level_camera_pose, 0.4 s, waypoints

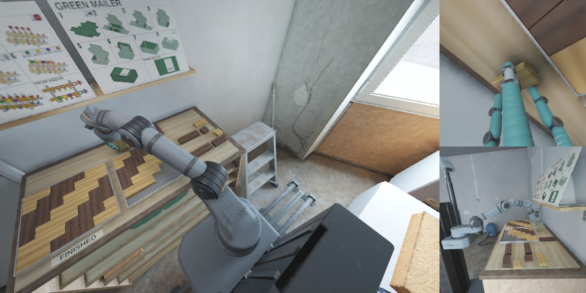R -567 616 574, -28 89 36, 54 46 -71, 63. Base. Camera 659, 0 75 66, 100 0 0
R358654394472589536554546429063 B500500500

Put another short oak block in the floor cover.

R358654393472589537554546429042
